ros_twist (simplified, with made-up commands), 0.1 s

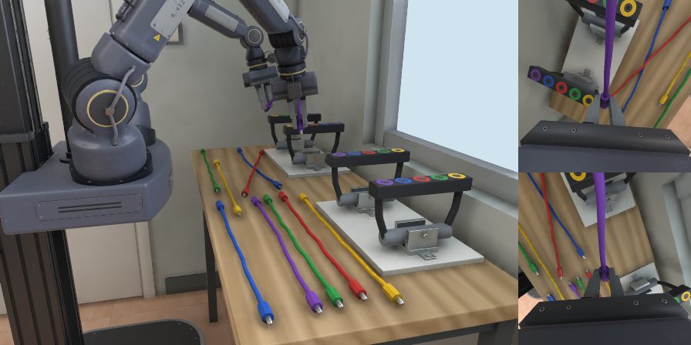R 509 -3 190, 19 9 -98, 94 -32 16, 15. L 508 355 189, 20 -10 -97, -93 -32 -16, 15. Base. Camera 185 -989 376, 20 93 -30, 98 -22 -1

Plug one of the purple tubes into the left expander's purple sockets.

right_twist: {linear: {x: 0.169, y: 0.187, z: 0.041}, angular: {x: 0.59, y: -0.30, z: -0.22}}
right_gripper: {position: 0.000}
left_twist: {linear: {x: 0.175, y: 0.087, z: 0.034}, angular: {x: -0.63, y: -0.23, z: 0.31}}
left_gripper: {position: 0.000}
cmd_vel: {linear: {x: 0.000, y: 0.000}, angular: {z: 0.00}}
